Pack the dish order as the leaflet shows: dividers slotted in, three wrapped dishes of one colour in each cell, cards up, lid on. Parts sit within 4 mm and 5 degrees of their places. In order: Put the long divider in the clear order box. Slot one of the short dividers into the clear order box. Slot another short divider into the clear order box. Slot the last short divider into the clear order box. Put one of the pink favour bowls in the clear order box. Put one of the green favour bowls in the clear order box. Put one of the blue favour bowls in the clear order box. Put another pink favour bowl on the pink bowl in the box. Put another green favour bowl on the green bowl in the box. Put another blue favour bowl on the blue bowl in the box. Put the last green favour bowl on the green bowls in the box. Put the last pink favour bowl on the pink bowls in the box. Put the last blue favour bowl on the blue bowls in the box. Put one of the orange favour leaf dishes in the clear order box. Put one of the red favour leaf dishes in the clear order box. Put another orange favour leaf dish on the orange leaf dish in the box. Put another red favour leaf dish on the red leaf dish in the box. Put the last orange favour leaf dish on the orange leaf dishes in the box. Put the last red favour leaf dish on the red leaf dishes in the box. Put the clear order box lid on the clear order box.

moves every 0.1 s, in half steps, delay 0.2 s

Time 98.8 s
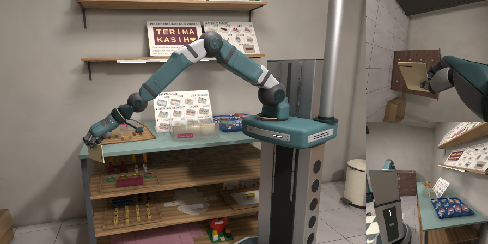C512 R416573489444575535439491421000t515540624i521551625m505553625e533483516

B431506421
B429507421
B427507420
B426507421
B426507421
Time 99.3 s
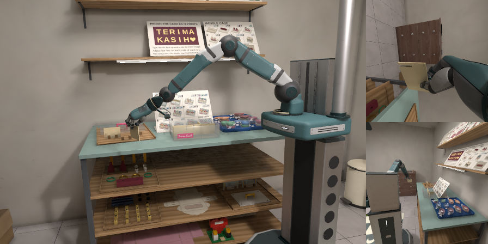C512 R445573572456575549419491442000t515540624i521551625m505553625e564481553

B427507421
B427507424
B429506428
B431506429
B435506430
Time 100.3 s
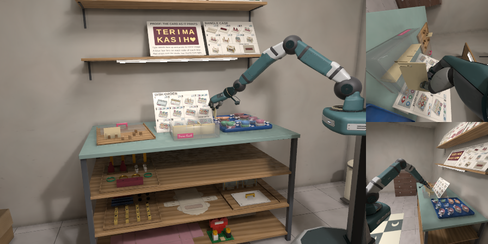C512 R559572675490575566401491495000t515540624i521551625m505553625e651479597

R490502487 B463502465
R487500483 B470502473
B476501479
B483501487
R485502484 B490501493
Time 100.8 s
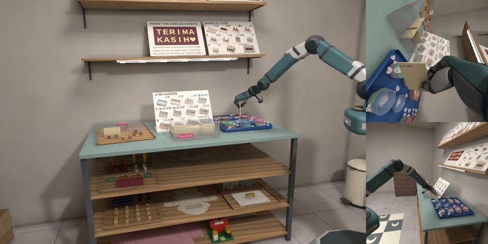C512 R602573692501575566401491512000t515540624i521551625m505553625e680480600

B498501496
B508501489
B521500473
R489502489 B535499453
R489508496 B547498437
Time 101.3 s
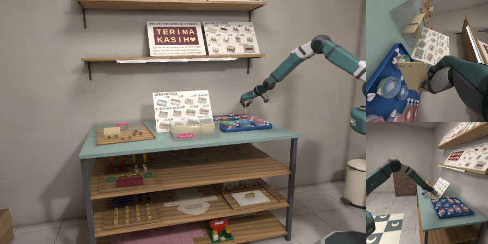C512 R609572693503575566401491514000t515540624i521551625m505553625e685479600

B556496429
R491514512 B561495424
R499514516 B562495425
B558495430
B552496438
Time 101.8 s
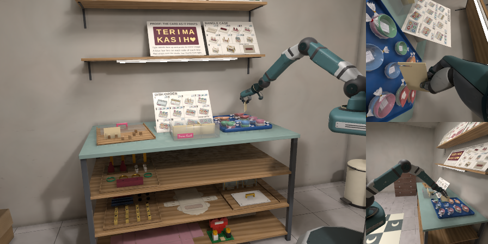C512 R619572729517575565406491534000t515540624i521551625m505553625e675483626

R517478482 B541497452
B528497467
R503502498 B514498483
R502496493
hold
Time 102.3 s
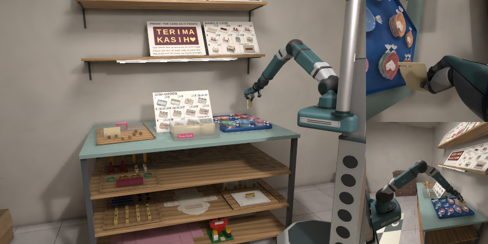C512 R636573764530575559415492553000t515540624i521551625m505553625e672481649

hold
hold
hold
hold
hold
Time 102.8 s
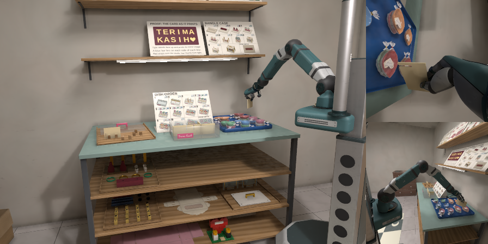C512 R636573764530575559416492553000t515540624i521551625m505553625e671480650

hold
R502500493500498500500 B500500500
R490500480500496500500
R473500465500494500500
R456500446501490502500
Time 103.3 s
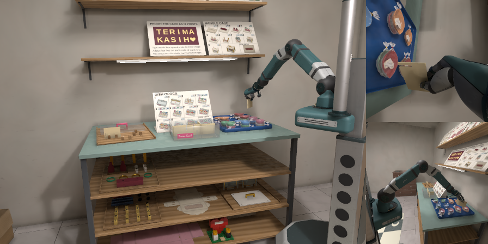C512 R635572764530575560415492552000t515540624i521551625m505553625e671480650

R442500434501486502500
R435500426498484501500
R431500424498484501500
R429500424498484501500
R427502425498484501500
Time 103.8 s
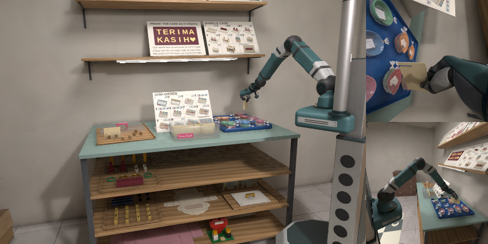C512 R622572749523575562411491544000t515540624i521551625m505553625e667475643

R424500427498482501500
R421500427498482501500
R420500428500482503500
R418500429500482503500
R416502431498482501500
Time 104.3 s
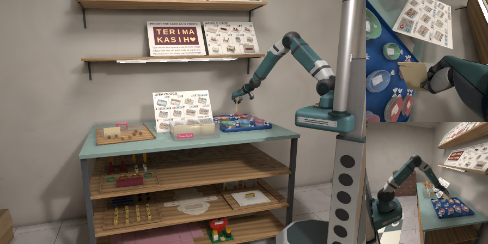C512 R603572732514575565405491531000t515540624i521551625m505553625e661471635

R415502432498482501500
R413500433500482503500
R413500436500482503500
R408500437498482501500
R407500438498484501500
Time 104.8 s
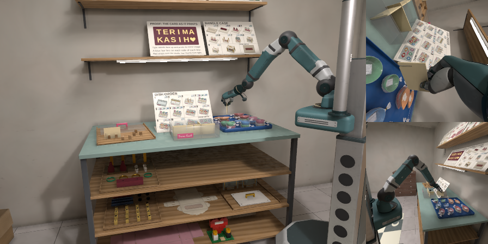C512 R579572712501576566402490514000t515540624i521551625m505553625e653471629

R408500440500484503500
R406500441500484503500
R405502442498486501500
R403500443498486501500
R403500443500486503500
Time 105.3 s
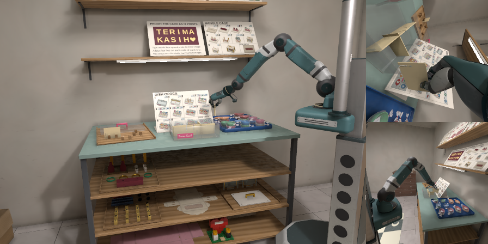C512 R554572698490576564401489499000t515540624i521551625m505553625e644475624

R402500444500486503500
R401500447500488503500
R404500450500490503500
R409500454500490503500
R420500458500492503500
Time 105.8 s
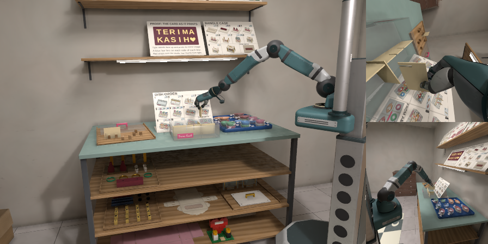C512 R528572685482577562402487487000t515540624i521551625m505553625e633484621

R442500467501494502500
R463500475500496500500
R484500482
hold
hold
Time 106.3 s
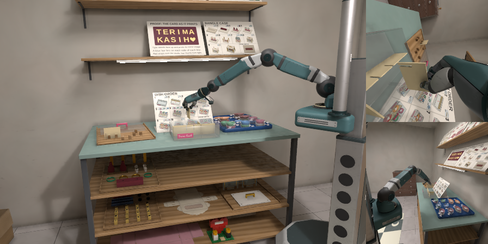C512 R510572678477577560403487480000t515540624i521551625m505553625e624495619

hold
R496502495503500500500
R484510502506498501500
R478520507506498501500
R481526505506498501500
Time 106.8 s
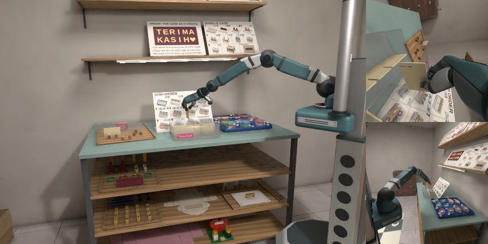C512 R509573678476576560403486479000t515540624i521551625m505553625e624495619

R487524500
hold
hold
hold
hold
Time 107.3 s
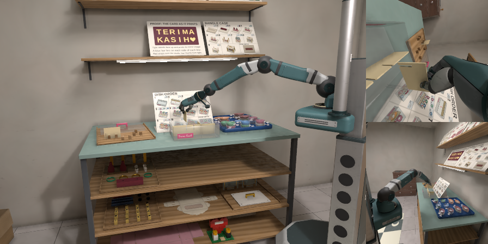C512 R505577680475575562403487477000t515540624i521551625m505553625e621504621

R502502493
R502506493501500502500
R502510493
R502514493
R502514493
R501514492
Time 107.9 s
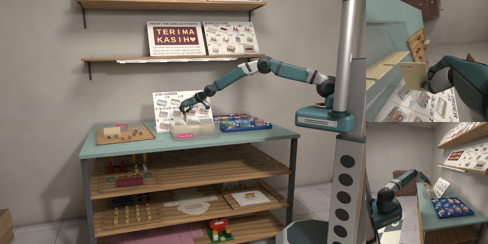C512 R505579680475574562404486477000t515540624i521551625m505553625e621504621

R501512492
R501514492
R501514492
R501514492
R500514493
